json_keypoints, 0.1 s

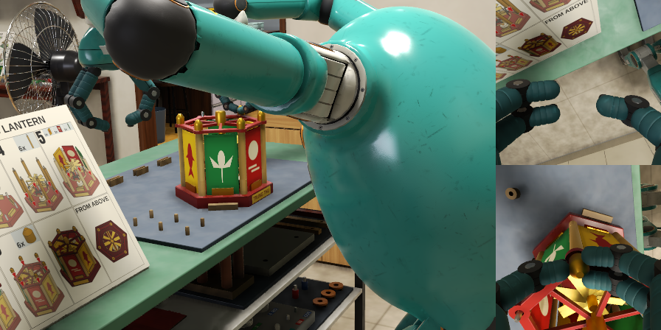R 419 -163 172, -7 1 -100, -98 19 7, 9, tips 0 -16 129, 12 11 131, -12 10 131. L 326 357 250, 0 1 -100, -48 -88 -1, 29, tips 0 24 130, 12 -23 131, -12 -23 131. Base. Camera -325 1108 445, 48 -84 -26, -87 -49 -4
{"right": {"points": [427.2, -164.2, 292.1, 432.8, -166.2, 171.4, 404.5, -160.6, 173.5], "thumb": [0.0, -15.6, 129.3], "index": [11.5, 10.7, 130.9], "middle": [-11.5, 10.2, 130.9]}, "left": {"points": [325.8, 356.0, 369.5, 314.3, 335.1, 249.3, 338.1, 378.3, 249.7], "thumb": [0.0, 23.6, 129.7], "index": [11.5, -22.9, 131.1], "middle": [-11.5, -22.8, 130.8]}, "base": [0.0, 0.0, 0.000]}

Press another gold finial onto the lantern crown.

{"right": {"points": [427.3, -164.3, 294.1, 436.0, -166.9, 173.2, 401.3, -160.0, 175.7], "thumb": [0.0, -19.6, 129.3], "index": [11.5, 14.7, 130.9], "middle": [-11.5, 13.4, 130.8]}, "left": {"points": [325.8, 356.0, 369.4, 314.3, 335.1, 249.2, 338.1, 378.3, 249.6], "thumb": [0.0, 24.2, 129.7], "index": [11.5, -23.4, 131.0], "middle": [-11.5, -23.4, 130.7]}}
